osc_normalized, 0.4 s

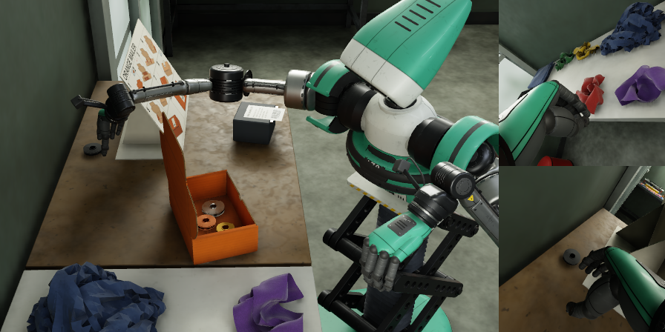R 573 -591 88, 19 -12 -97, -43 -90 3, 62, tips 15 8 125, 21 86 126, 4 85 125, -13 85 121, -27 88 109. L 516 301 204, 17 -3 -99, -97 17 -17, 0, tips 15 -44 123, 21 -54 126, 4 -50 125, -12 -51 122, -28 -53 109. Base. Camera 1242 797 1011, -54 -63 -56, -76 65 1

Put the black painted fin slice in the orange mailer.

[-0.022, -0.381, -0.154, -0.159, -0.062, -0.322, -0.29, 0.000, 0.000, 0.000, 0.000, 0.000, 0.000, 0.000, 0.000, 0.000, 0.000, 0.000, 0.000, 0.000, 0.000, 0.000, 0.000, 0.000, 0.000, 0.000, 0.000, 0.000, 1.00, 0.000, 0.000, 0.000, 0.000, 0.000, 0.000, 0.000, 0.000, 0.000, 0.000, 0.000, 0.000, 0.000, 0.000, 0.000, 0.000, 0.000, 0.000]
